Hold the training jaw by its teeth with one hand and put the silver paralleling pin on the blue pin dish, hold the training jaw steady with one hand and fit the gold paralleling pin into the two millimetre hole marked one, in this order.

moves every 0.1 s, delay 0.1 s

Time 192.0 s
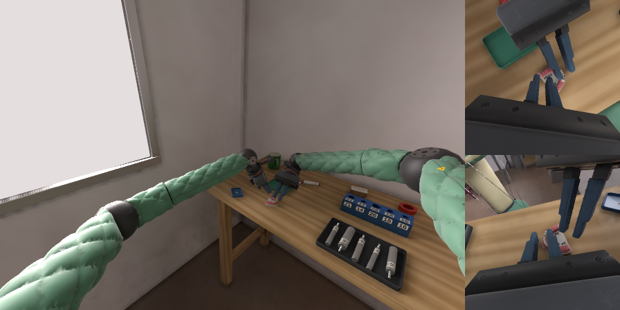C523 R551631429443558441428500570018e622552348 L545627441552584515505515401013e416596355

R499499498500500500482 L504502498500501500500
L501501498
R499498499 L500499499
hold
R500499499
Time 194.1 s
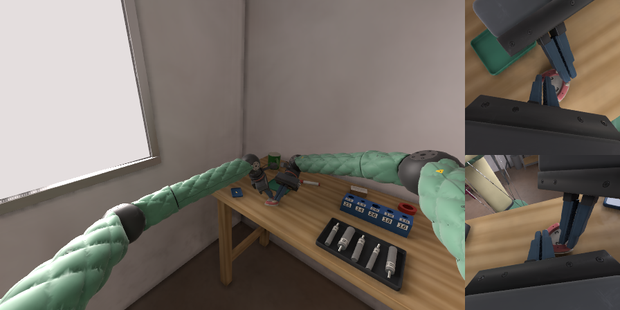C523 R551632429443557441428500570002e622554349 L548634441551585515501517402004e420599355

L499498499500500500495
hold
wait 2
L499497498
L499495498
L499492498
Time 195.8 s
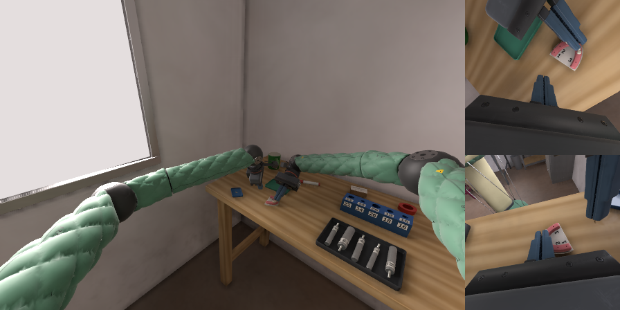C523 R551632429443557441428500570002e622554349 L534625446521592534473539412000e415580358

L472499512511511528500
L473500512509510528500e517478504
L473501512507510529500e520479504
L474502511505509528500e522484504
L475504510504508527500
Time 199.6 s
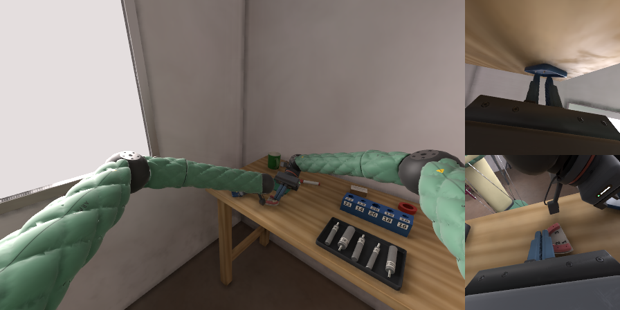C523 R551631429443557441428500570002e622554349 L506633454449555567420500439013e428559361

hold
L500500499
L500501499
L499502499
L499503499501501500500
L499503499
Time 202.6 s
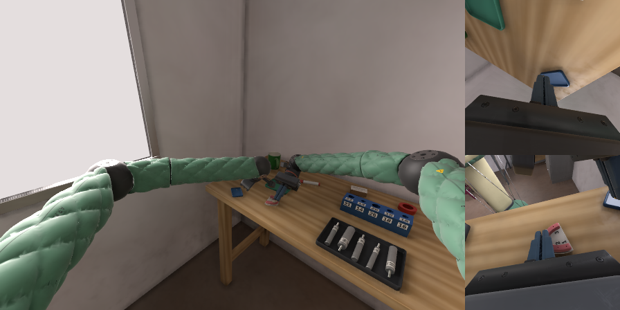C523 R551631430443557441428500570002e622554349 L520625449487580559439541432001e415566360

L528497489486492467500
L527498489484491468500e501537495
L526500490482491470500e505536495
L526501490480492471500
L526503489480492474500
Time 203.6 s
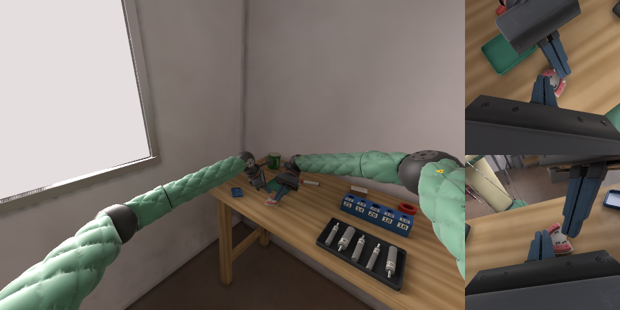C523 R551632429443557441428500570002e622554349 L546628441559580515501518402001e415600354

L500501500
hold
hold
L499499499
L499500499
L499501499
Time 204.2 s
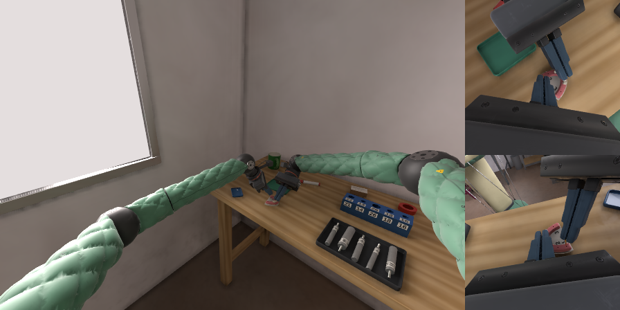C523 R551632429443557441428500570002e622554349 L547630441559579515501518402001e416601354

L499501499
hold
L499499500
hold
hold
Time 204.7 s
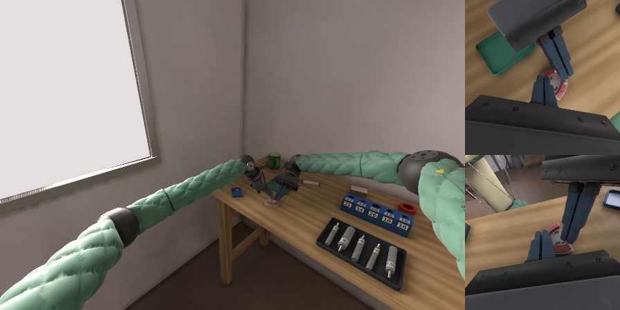C523 R551632429443557441428500570002e622554349 L547631441559579515501518402001e416602354

hold
L499499498
hold
L499500499
L500500500
L500501500
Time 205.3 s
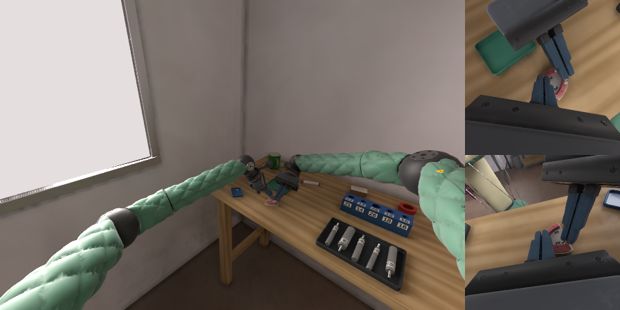C523 R551632429443557441428500570002e622554349 L547632441559579515501518402001e416602353

L499501499
L499501499
hold
hold
L500499499
L500500499
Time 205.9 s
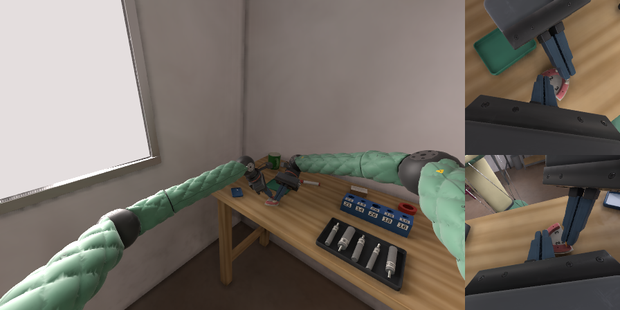C523 R551632429443557441428500570002e622554349 L547633441559579515501518402001e416602353

L500501499
L499502500
L499503500
L500502500
hold
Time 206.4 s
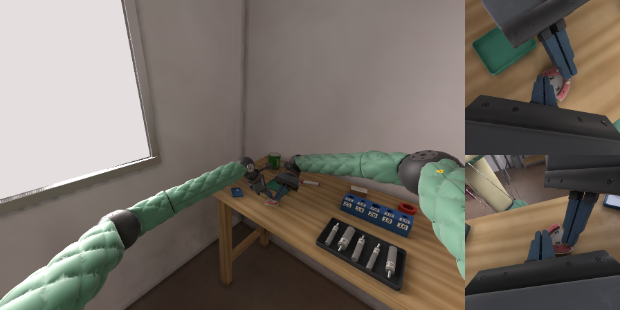C523 R551632430443557441428500570002e622554349 L547634442560579515501518402001e417603353

hold
L499502499
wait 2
L499501499
L499500499500500501512
hold
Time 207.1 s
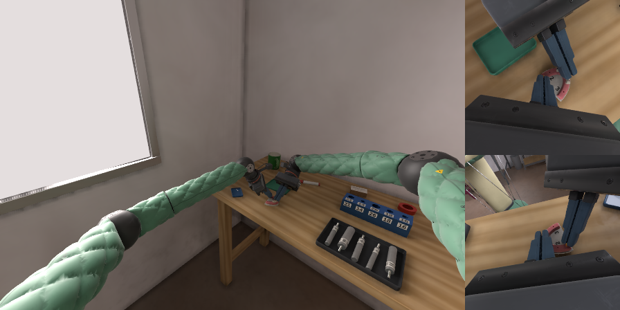C523 R551632430443557441428500570002e622554349 L547634442560579515501518402001e417603353

hold
L500499499
hold
L499497499
R499500499501500500516
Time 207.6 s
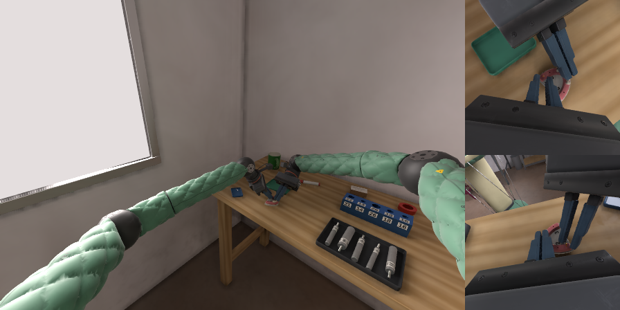C523 R551632430443557441428500570002e622554349 L547635442559579515501518402013e417603353

hold
hold
hold
L499496498
L499493498
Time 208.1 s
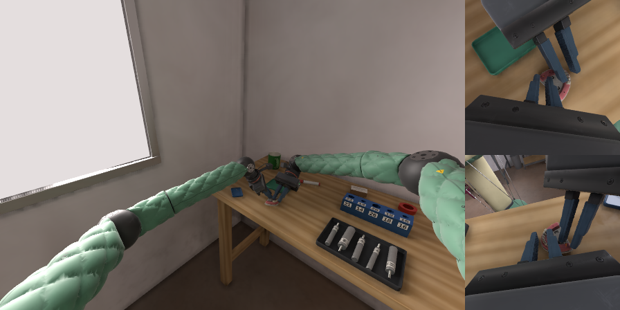C523 R551632429443557441428499570018e622554348 L547634441559579515501518402013e417603353

L498490497e505496502
L496486497
R499498499 L492481498
R499494498 L483473499
R500489499 L475468500
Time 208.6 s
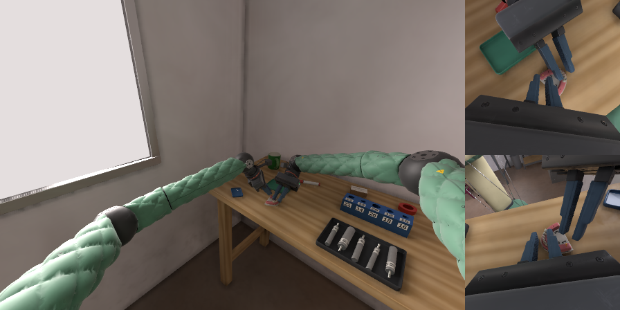C523 R551632429443557441428499570018e622554348 L545628441559579515501518402013e414600353

R504481503 L475470500
R509474508 L479476500
R515469514e481500510 L487484499
R517468517 Le504498502
R514472514 L498498500
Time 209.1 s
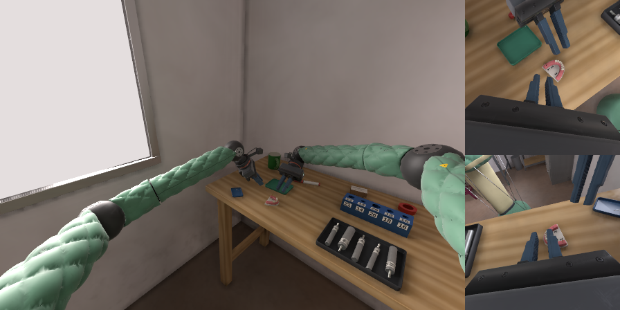C523 R556620434443557442428499570018e622550348 L535615441559579515501518402013e406595353

R509480509
R504490503
R500495500
hold
hold
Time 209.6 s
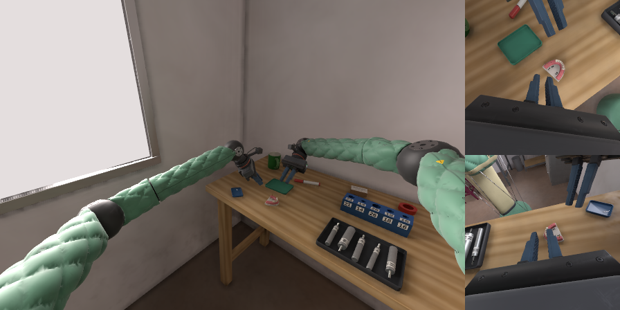C523 R560613438443557442428499570018e619548349 L535616441559579515501518402013e406594353

hold
L499498499
R499498498
R499497497
hold
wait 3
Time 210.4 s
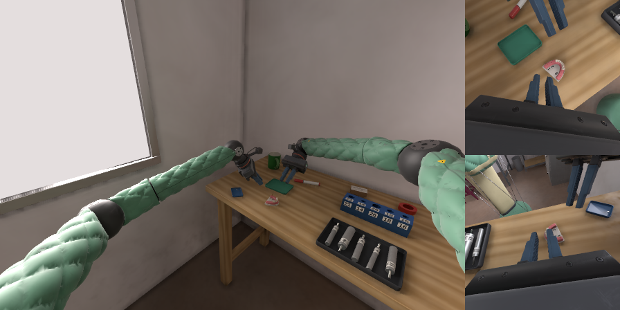C523 R560613438443557442428499570018e620547349 L535616441559579515501518402013e406594353

hold
hold
hold
hold
hold
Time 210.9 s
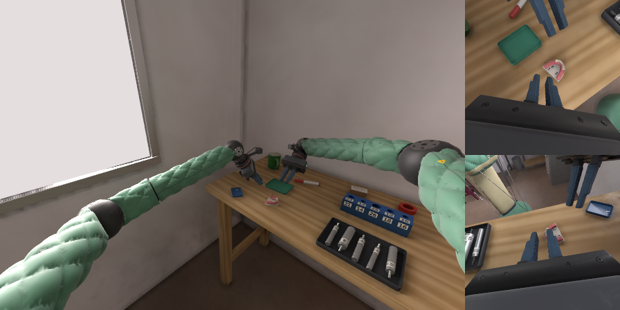C523 R560613438443557442428499570018e620547349 L535616441559579515501518402013e406594353

hold
hold
hold
hold
hold
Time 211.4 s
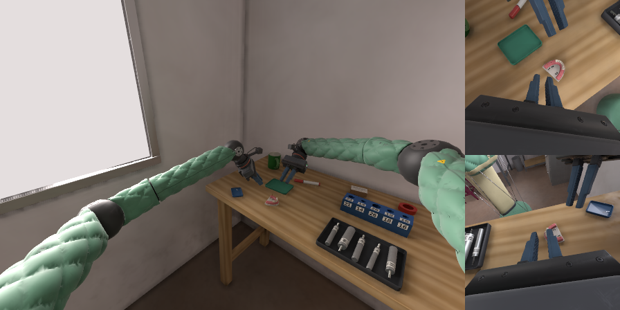C523 R560613438443557442428499570018e620547349 L535616441559579515501518402013e406594353

done
